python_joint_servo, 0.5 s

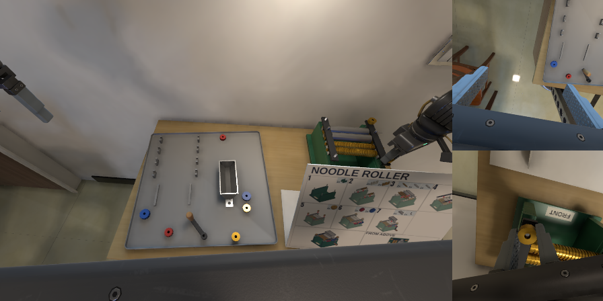R joints 110 73 -125 102 -73 2 -81, 415 -546 149, 0 0 -100, -32 95 0, 24. L joints 151 50 -135 118 -80 33 136, 421 400 396, 0 0 -100, -17 -98 0, 110. Torso joints 807. Base. Head -3 56. Camera 122 -4 671, 56 -3 -83, -5 -100 0
right.servo_j([1.918, 1.277, -2.183, 1.780, -1.282, 0.039, -1.414])
right.gripper.move(0.024)
left.servo_j([2.627, 0.881, -2.357, 2.056, -1.392, 0.583, 2.369])
left.gripper.move(0.110)
torso.move(0.807)
base.move(0.000, 0.000, 0.000)
head.move(-0.055, 0.977)

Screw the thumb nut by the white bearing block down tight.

right.servo_j([1.847, 1.291, -2.089, 1.779, -1.310, 0.025, -0.268])
right.gripper.move(0.012)
left.servo_j([2.626, 0.884, -2.358, 2.060, -1.390, 0.578, 2.370])
torso.move(0.809)
